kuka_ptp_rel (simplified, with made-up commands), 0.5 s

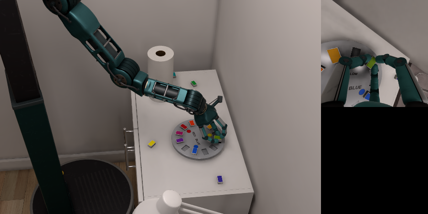R joints 42 32 54 34 -76 45, 546 -346 46, 41 -40 -82, -31 -91 29, 16, tips 0 -18 151, 10 6 149, -16 10 152. Torso joints 741. Base. Camera -79 -1288 1255, 27 67 -69, 93 -37 0

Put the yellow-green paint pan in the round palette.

PTP_REL {A1 -0.01, A2 0.46, A3 -2.14, A4 0.27, A5 1.39, A6 -0.98}
GRIP(17.9)
SET_thumb({thumb_x 0.0, thumb_y -5.7, thumb_z 2.1})
SET_middle({middle_x -7.9, middle_y 4.9, middle_z 3.3})
